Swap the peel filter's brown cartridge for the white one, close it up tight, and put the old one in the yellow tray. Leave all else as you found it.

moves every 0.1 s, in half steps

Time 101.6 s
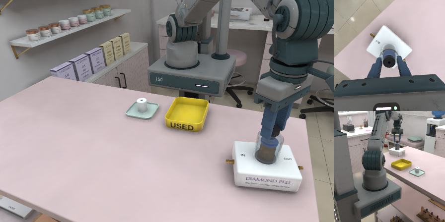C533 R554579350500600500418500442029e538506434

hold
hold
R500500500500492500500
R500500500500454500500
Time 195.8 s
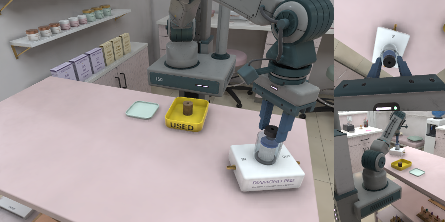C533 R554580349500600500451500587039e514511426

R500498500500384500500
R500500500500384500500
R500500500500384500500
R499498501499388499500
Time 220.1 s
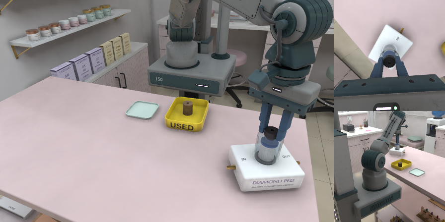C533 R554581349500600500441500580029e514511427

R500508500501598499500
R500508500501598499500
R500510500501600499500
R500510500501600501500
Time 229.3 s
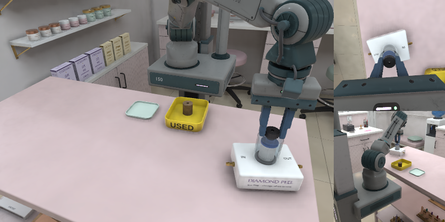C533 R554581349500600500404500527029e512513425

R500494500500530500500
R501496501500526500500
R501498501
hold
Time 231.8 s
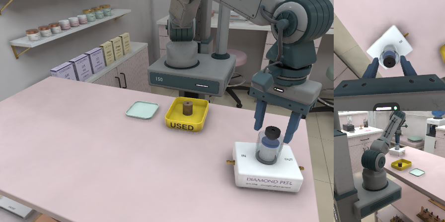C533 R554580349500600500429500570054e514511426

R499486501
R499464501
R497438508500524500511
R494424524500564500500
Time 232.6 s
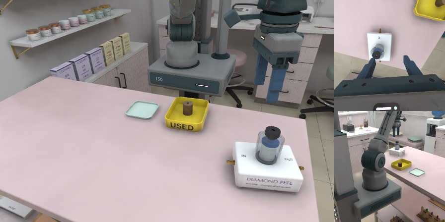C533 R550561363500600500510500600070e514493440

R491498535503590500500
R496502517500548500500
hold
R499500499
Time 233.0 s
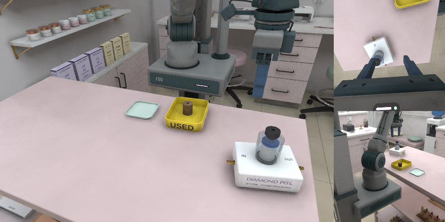C533 R550561367500600500540500592070e514488446

hold
hold
hold
hold
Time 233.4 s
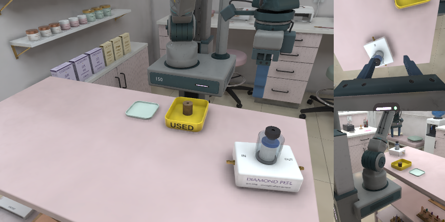C533 R550561366500600500540500592070e514489445

hold
hold
hold
hold
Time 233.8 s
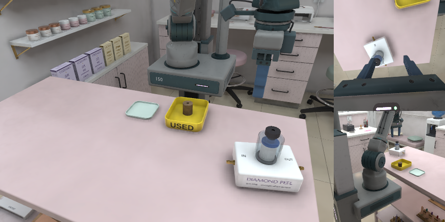C533 R550561366500600500540500592070e514489445

done
